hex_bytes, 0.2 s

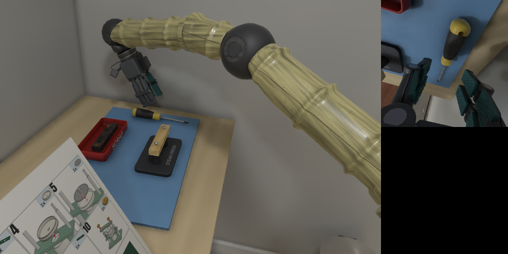R -102 463 931, 48 87 -9, 18 1 98, 56. Base. Camera 1360, 4 53 85, 100 -7 0

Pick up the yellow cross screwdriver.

94E8218D28187F780C806800800800
